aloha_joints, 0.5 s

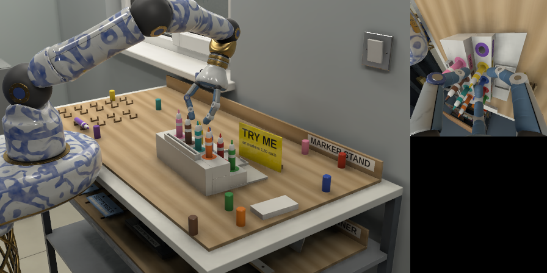R joints 38 59 59 79 133 -97 -118, 499 -84 124, -44 -12 -89, 72 -63 -27, 36, tips 0 -27 146, 22 13 146, -22 13 146. Torso joints 584. Base. Camera -270 -1221 612, 53 77 -37, 82 -57 -2
[0.665, 1.021, 1.027, 1.376, 2.330, -1.700, -2.052, 0.26, 0.000, -0.027, 0.146, 0.022, 0.013, 0.146, -0.022, 0.013, 0.146, 0.584, 0.000, 0.000, 0.000]

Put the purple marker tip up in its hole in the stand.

[0.789, 0.898, 1.280, 1.716, 2.419, -1.437, -2.079, 0.26, 0.000, -0.027, 0.146, 0.023, 0.013, 0.146, -0.024, 0.014, 0.147, 0.584, 0.000, 0.000, 0.000]
